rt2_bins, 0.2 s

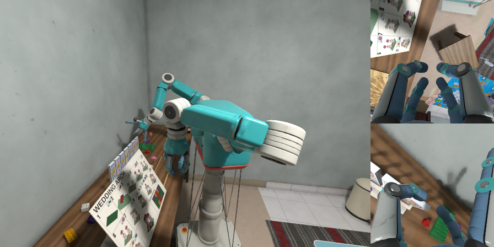R 528 -224 238, 70 -17 -69, -24 -97 0, 23, tips 0 -18 111, 93 0 111, 0 18 111, -91 0 113. L 285 412 360, 0 0 -100, -62 -79 0, 23, tips 0 18 123, 18 0 123, 0 -18 123, -18 0 123. Base. Camera 324 920 710, -12 -93 -33, -99 12 3

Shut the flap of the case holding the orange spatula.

0 128 128 129 128 128 128 207 128 128 128 128 128 128 128 128 128 128 128 128 128 128 128 128 128 128 208 128 128 128 128 128 128 128 128 128 128 128 128 128 128 128
